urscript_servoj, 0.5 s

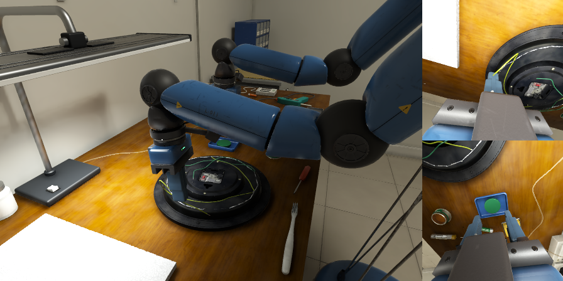R joints -9 31 72 0 -103 -81, 611 -135 88, 0 0 -100, 100 -1 0, 53. L joints 0 27 75 -4 -110 6, 565 230 74, -14 7 -99, 11 -99 -8, 0. Torso joints 656. Camera 319 600 428, 37 -81 -46, -91 -41 -2
servoj([-0.1498, 0.5424, 1.2491, 0.0005, -1.7918, -1.4115]) # right
rq_move(110) # right
servoj([-0.0027, 0.4734, 1.3086, -0.0728, -1.9232, 0.1016]) # left
rq_move(255) # left
set_torso([0.656])

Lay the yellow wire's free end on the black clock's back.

servoj([-0.0758, 0.4274, 1.3831, -0.0433, -1.9392, 0.9049]) # left
